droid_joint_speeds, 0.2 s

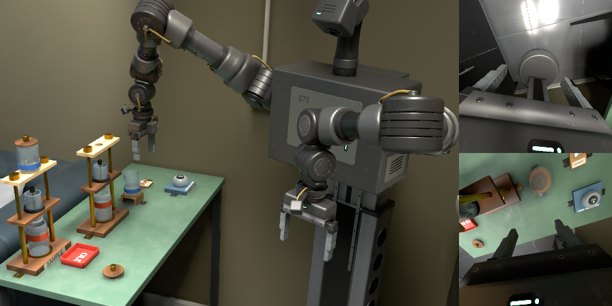R joints 132 27 114 122 35 11 15, 255 -598 216, 0 1 -100, -95 -31 0, 76. L joints 109 18 -105 136 -71 7 -153, 364 130 234, 0 0 -100, 0 -100 0, 110. Torso joints 751. Base. Camera 1233 664 853, -69 -62 -37, -68 73 3

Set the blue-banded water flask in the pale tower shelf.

[-0.23, 0.51, 0.07, -0.66, 0.03, 0.13, -0.55, 0.31, 0.00, 0.00, 0.00, 0.00, 0.00, 0.00, 0.01, 0.00, 0.001, 0.000, 0.000, 0.00]
